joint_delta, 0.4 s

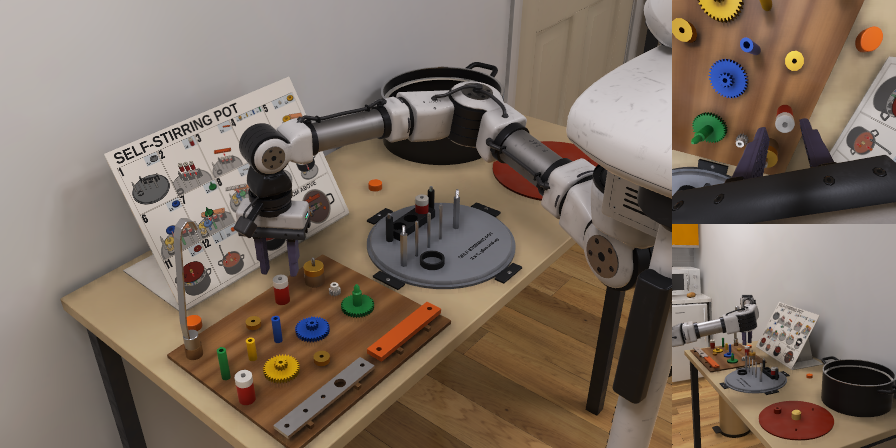R joints 15 100 -87 92 100 -92 128, 701 288 82, 0 0 -100, 77 64 0, 40. Torso joints 540. Base. Camera -193 831 835, 67 -50 -54, -63 -78 -6

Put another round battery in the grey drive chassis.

R501486474508485527502500 B500500500
